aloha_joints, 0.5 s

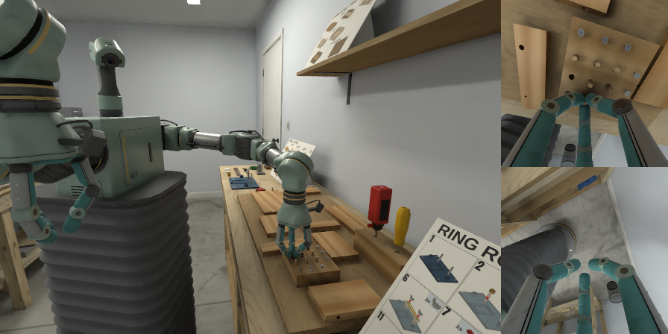R joints 23 102 10 129 -111 137 -63, 252 -420 314, 0 0 -100, -59 -81 0, 16, tips 0 -16 147, 14 8 146, -14 8 146. L joints 86 -1 -94 60 -123 102 4, 570 -47 78, 0 0 -100, 91 -42 0, 4, tips 0 10 146, 8 -4 146, -10 -5 146. Torso joints 404. Base. Camera 558 -668 462, -16 96 -22, 99 17 -1
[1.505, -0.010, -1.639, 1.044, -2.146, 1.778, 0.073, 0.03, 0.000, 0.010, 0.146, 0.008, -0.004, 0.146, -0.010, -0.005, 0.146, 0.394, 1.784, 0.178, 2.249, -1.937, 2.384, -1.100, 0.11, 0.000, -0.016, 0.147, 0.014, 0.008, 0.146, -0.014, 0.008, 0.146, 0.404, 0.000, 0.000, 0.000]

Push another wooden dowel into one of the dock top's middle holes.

[1.592, 0.121, -1.627, 1.215, -2.114, 1.842, 0.078, 0.00, 0.000, 0.009, 0.146, 0.005, -0.003, 0.145, -0.007, -0.004, 0.145, 0.387, 1.785, 0.184, 2.250, -1.934, 2.381, -1.096, 0.11, 0.000, -0.016, 0.146, 0.014, 0.008, 0.146, -0.014, 0.008, 0.146, 0.404, 0.000, 0.000, 0.000]
